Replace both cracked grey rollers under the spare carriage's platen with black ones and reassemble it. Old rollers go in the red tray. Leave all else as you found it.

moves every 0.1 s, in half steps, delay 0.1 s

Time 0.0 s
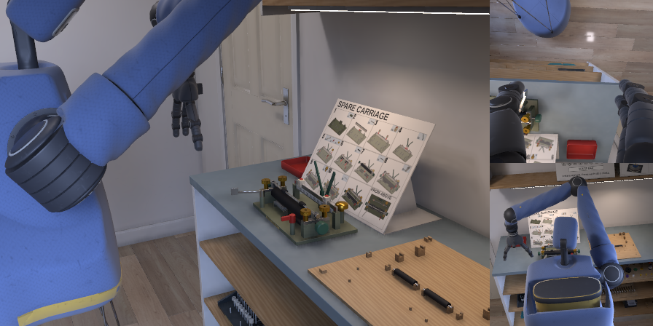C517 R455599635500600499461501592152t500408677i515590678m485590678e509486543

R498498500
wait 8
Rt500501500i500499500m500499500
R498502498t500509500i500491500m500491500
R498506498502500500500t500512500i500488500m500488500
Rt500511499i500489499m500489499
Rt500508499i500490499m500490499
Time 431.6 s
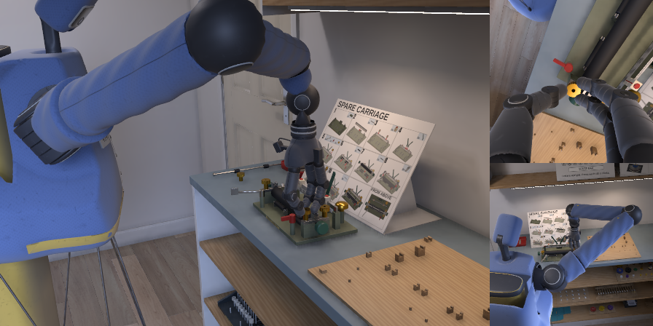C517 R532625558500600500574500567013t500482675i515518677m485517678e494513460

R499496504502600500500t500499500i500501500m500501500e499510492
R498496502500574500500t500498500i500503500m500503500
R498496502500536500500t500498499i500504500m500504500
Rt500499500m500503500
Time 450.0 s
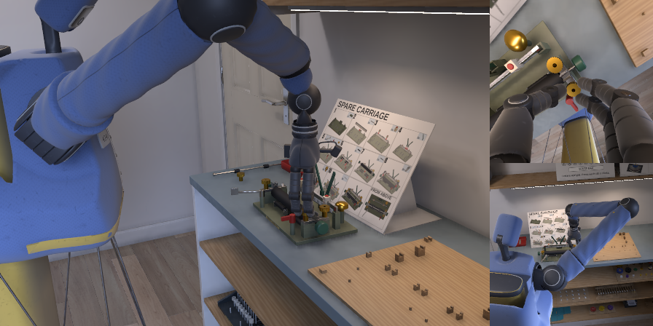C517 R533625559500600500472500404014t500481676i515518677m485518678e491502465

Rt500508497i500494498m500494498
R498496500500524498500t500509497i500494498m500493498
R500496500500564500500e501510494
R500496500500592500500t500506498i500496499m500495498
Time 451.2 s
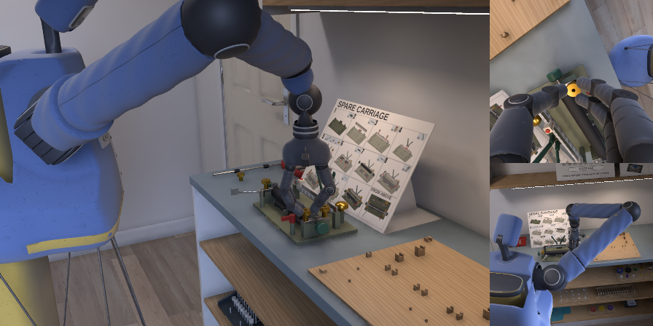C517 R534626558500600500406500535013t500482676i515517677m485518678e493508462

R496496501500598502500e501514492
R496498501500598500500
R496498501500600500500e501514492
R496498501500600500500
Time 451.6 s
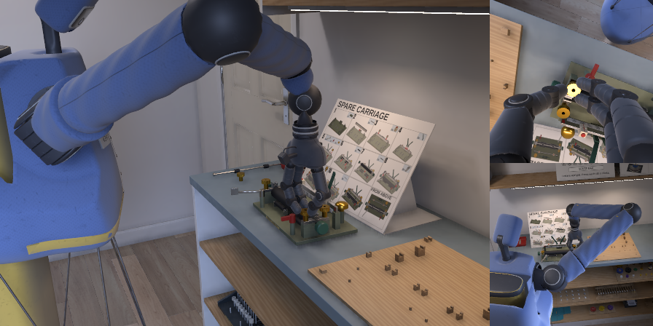C517 R533625558500600500452500588013t500482676i515517677m485517678e493510461

R496496501500600502500e501510494
R496498503500598502500
R496498503500598500500
R496498503500600500500e501516492
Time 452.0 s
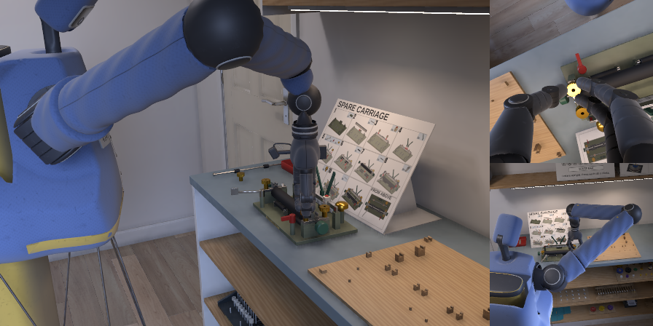C517 R533625557500600500521500598013t500482676i515517677m485517678e493512460

R496498503500600500500
R497498505500600500500e501510494
R497498505500598500500
R499496504500600500500
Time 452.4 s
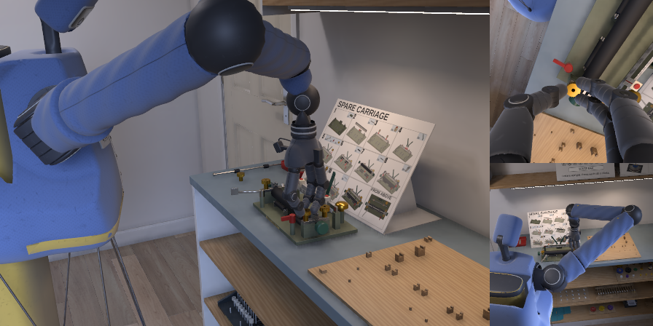C517 R532625558500600500580500560012t500482676i515516677m485517678e494514460

R498498502500600500500e501514492
R498498502500576500500
R498500502500536500500
hold
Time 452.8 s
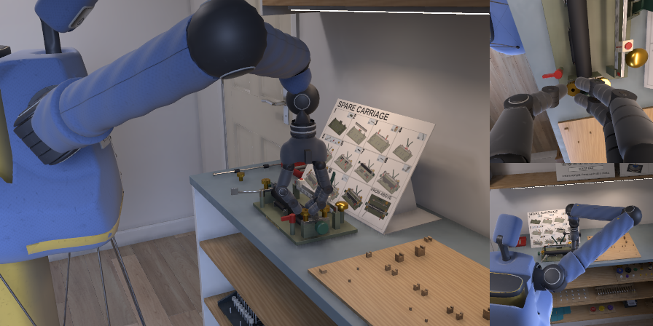C517 R532625558500600500599500512011t500482676i515515676m485516677e495515460

Rt500506497i500499500m500495498
R498500500t500506498i500500501m500496499
R498498500t500503499i500500501m500498499e497498496
R498496500t500500501i500500499m500499500e494488499
R498494500t500499500i500501499m500501500e492482501
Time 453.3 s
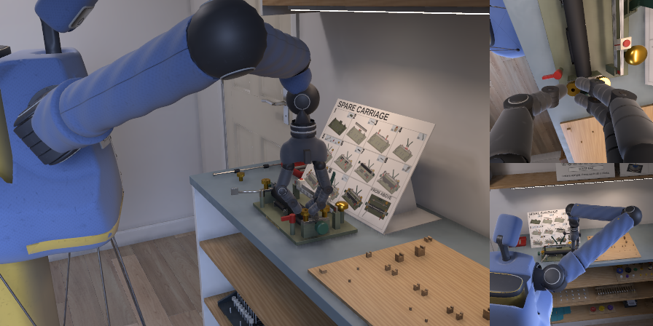C517 R532625558500600500599500512012t500482676i515516677m485517677e494514460

R498492502t500497500i500503500m500503500e490478501
R498488502t500496499i500504500m500505500e492484499
R498482502t500495500i500505501m500506500e493490497
R496484503i500505501
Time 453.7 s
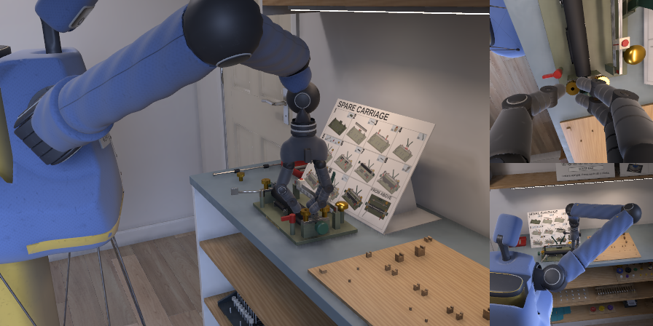C517 R532624558500600500599500512017t500479676i515518676m485519677e493510461

Ri500504501m500503500
Rt500498501i500503501m500502501
Ri500502501
Rt500499500
R495494507500492500500i500501500
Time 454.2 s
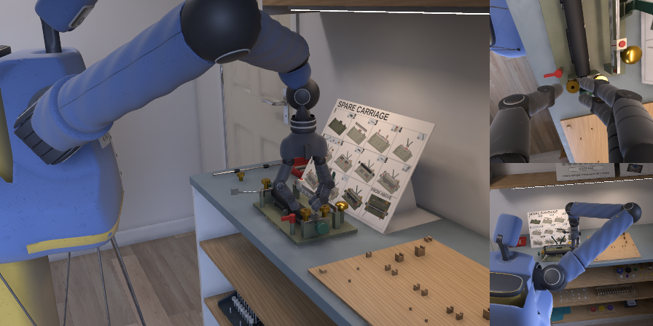C517 R532622558500600500599500512027t500474677i515523678m485524678e492509461

R491492520500478500500i500501500
R484492543500456498500
R475494566500434498500e525484547
R466496588500414500500e532474564
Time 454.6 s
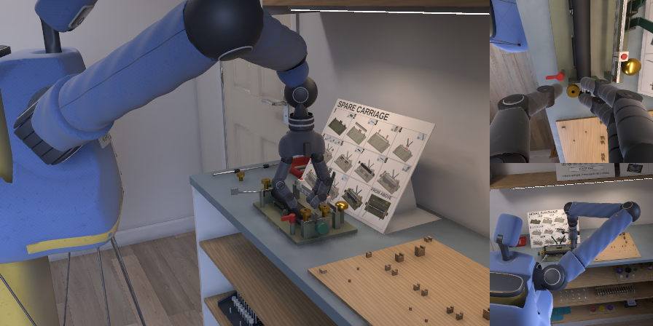C517 R530621564500600500594500533028t500474676i515524678m485524678e496506467

R462496601500400500500e536472580
R459498607500394500500e537474586
R459498607500394500500e535476590
R459496609502392500500e532476592
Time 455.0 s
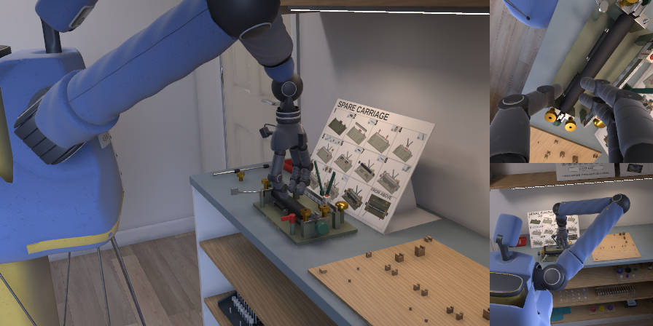C517 R524621582500600499557500582028t500474676i515524678m485524678e501501481

R459496607502394500500e528476593
R457496607502392500500e524478598
R459496607500392500500e521480600
R461496607500394500500e517482603
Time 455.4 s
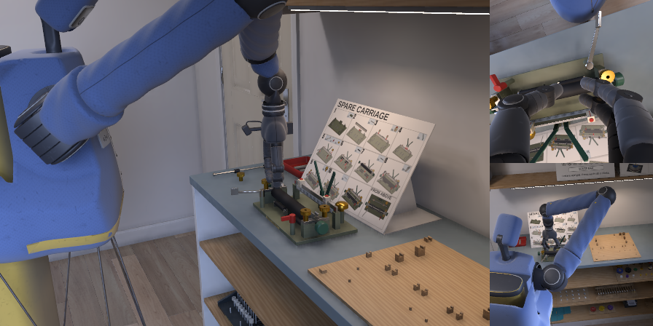C517 R516621604500600500483500599028t500474676i515524678m485524678e507495503

R461498607502394500500e513484601
R459498607502394500500e507480604
R459498607502394500500e501480605
R459496609502392500500e495482608
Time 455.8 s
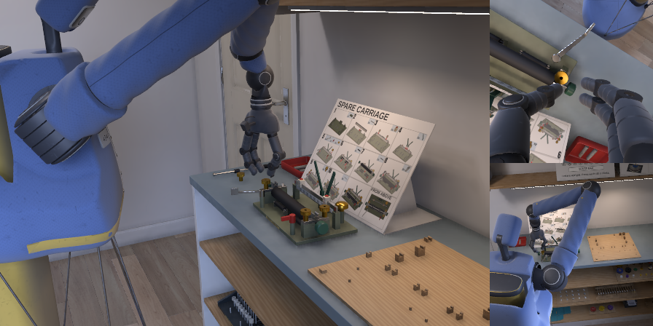C517 R507621629500600499414501551028t500474676i515524678m485524678e509488532

R459496607502392500500e491484606
R459496607502394500500e485484605
R459498605502394500500e479484606
R459498607502392500500e473484609
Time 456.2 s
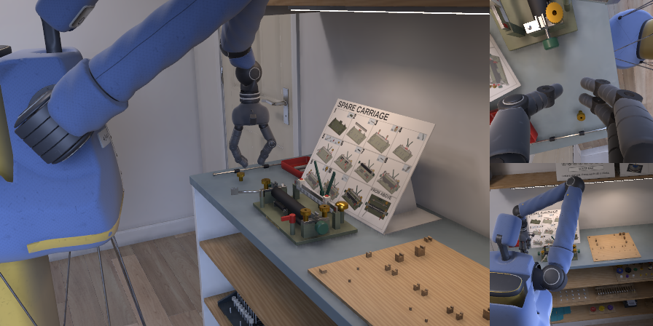C517 R500621648500600499401500486028t500474676i515524678m485524678e507485550

R461498605502394498500e469484604
R465506590502404498500e471490591
R473516567502418500500e476496570
R484526543502428500500
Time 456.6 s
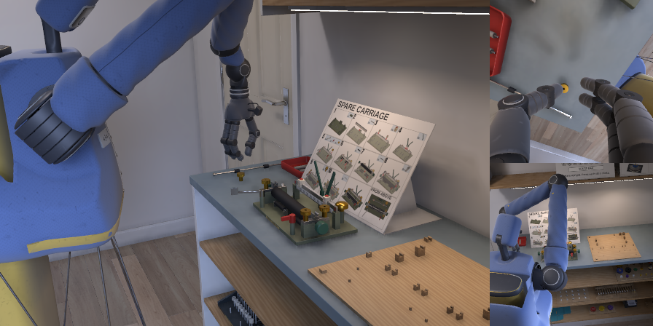C517 R491623671500600499443499418028t500474676i515524678m485524678e499480576

R490538530502430500500
R490546518502436500500
R495548507502446500500
R496534503502464500500e503510518
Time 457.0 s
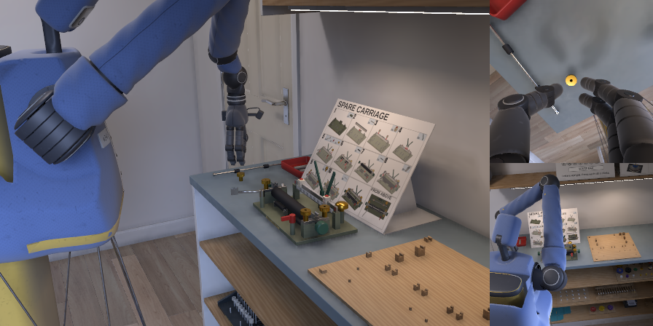C517 R489630676500600499483499401028t500474676i515524678m485524678e497482583

R498514500
hold
R498498500500500500500
hold
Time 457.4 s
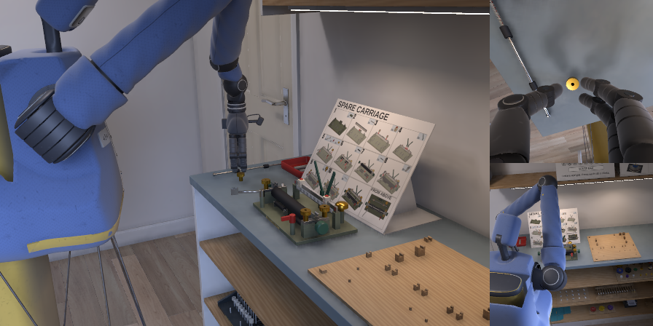C517 R489635676500600500499500400028t500474676i515524678m485524678e498483586

hold
R498506502
R502518502
R502528502
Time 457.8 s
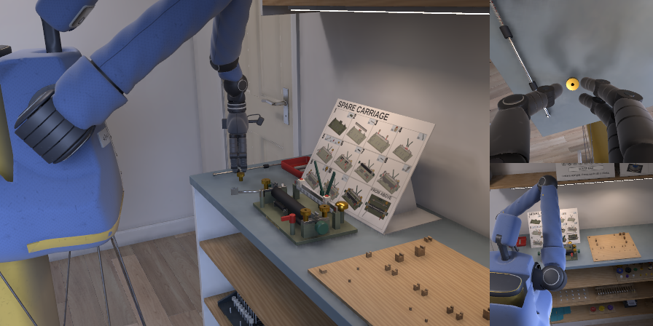C517 R489635677500600500500500400028t500474676i515524678m485524678e498484587

R500528502
R498520500
hold
hold
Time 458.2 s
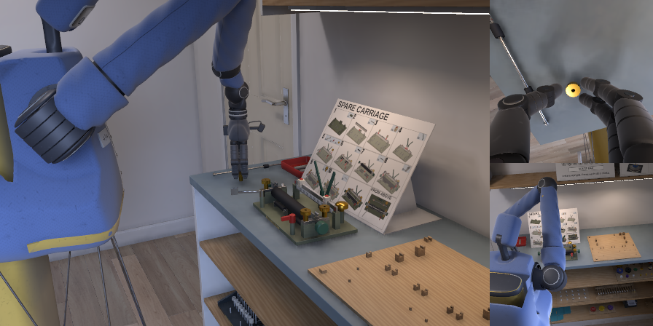C517 R490641677500600500499500400028t500474676i515524678m485524678e500487588

Ri500499500m500499500
Rt500504500i500495500m500494500
hold
Rt500504500i500495500m500494500
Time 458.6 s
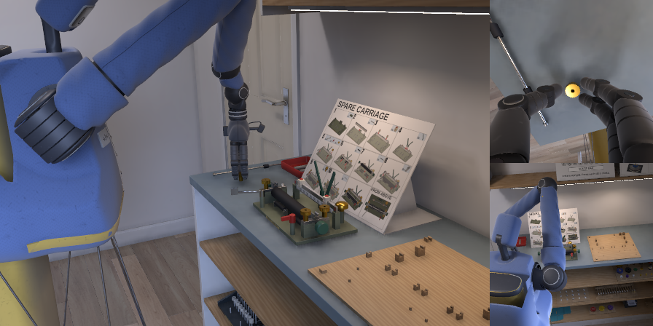C517 R490641677500600500499500400023t500476676i515522678m485522678e500487588

Rt500504500i500496500m500496500
Rt500501500i500499500m500499500
Rt500503499i500498499m500497499
Rt500502499
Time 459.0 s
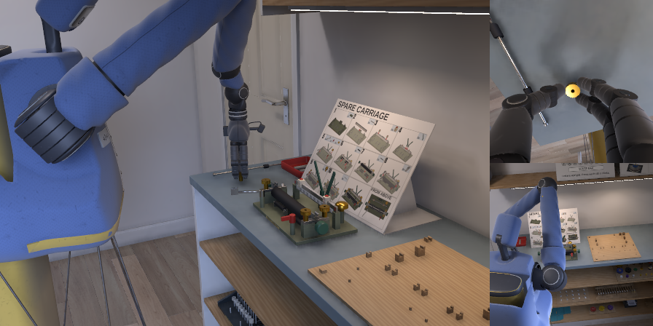C517 R490641677500600500499500400017t500479677i515519678m485518679e500487588

Rt500503499i500498499m500496499
Rm500497499
hold
Ri500498500
R498482500500492500500t500503499
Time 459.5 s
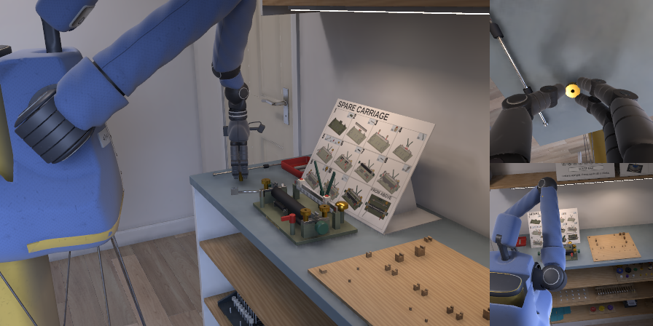C517 R490641677500600500499500400016t500479676i515518678m485517678e500487588

R498458500500478498500m500497499
R503432493500460498500
R506416483500446500500e458432464
R517420465500438500500t500504499i500498499
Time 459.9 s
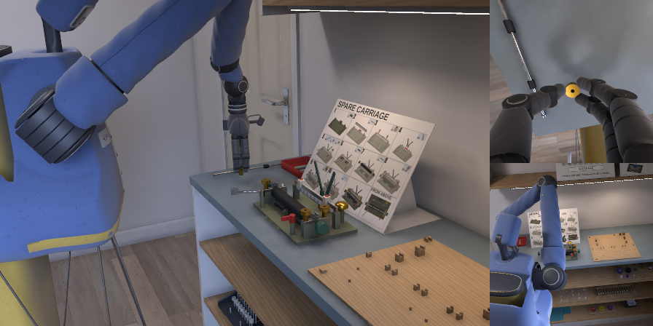C517 R491631676501600500520500402016t500479676i515518678m485517678e494477583

R528438443500434500500m500496499
R542460425500434500500i500497499
R548482412500438500500e488466431
R551494406498440500500e490474433
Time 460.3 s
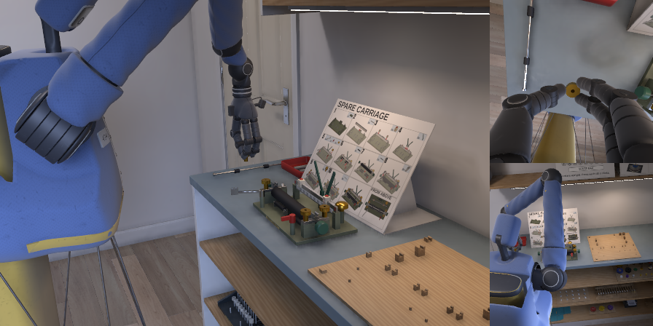C517 R497620663500600501562500421015t500480676i515517678m485517678e488466569

R549498404498440500500e492478434
R551496404498440500500e512496417
R550496402500440498500e529512405
R552500401500440498500e539528395
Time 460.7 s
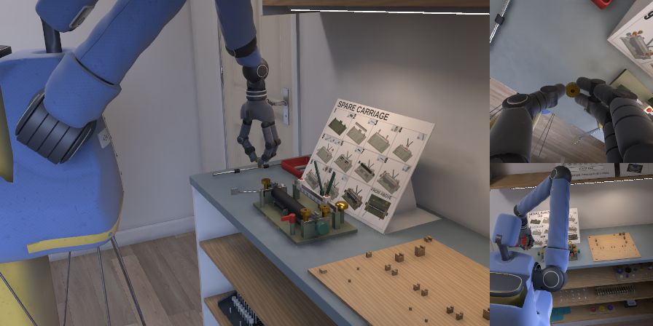C517 R508620642500600500589500455015t500480676i515517678m485517678e490465552

R551500406498440498500e521518410
R543500419498448500500e501504437
R533496437498458498500e492494459
R522500456498468498500e497496476
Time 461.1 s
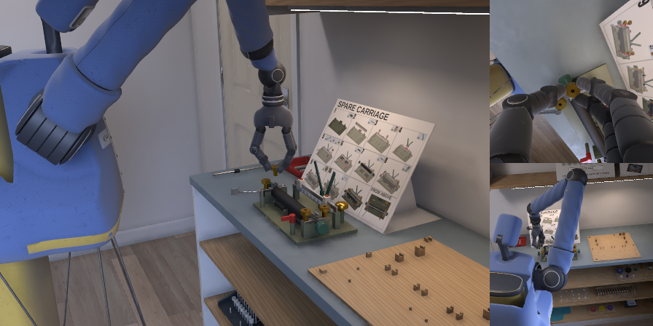C517 R519620624499600501600501493015t500480676i515517678m485517678e491466536

R511510476498478498500e505504493
R503514493498488500500e507508505
hold
R498500502500498498500
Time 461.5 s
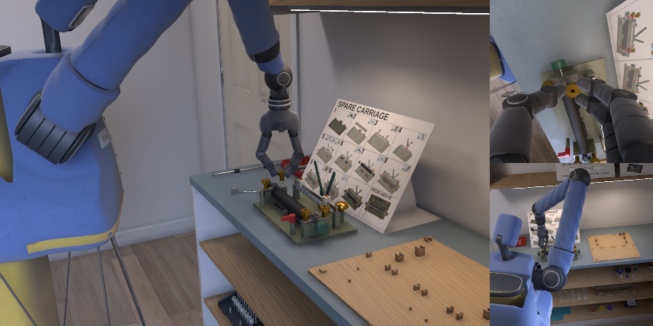C517 R521622619500600500600500507015t500480676i515517678m485517678e492466535

hold
hold
hold
R499498504
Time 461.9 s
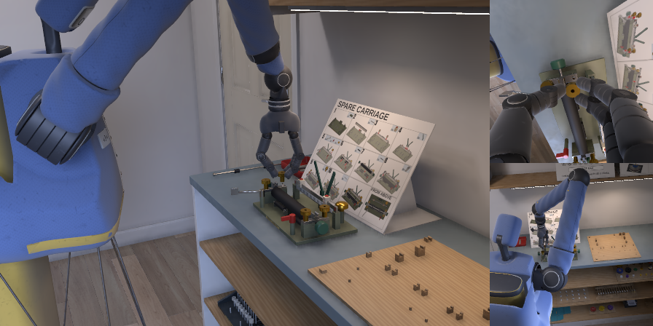C517 R521622619501600500600499508015t500480676i515517678m485517678e491466535

R499500506
R499502510
R499502510
R499502510
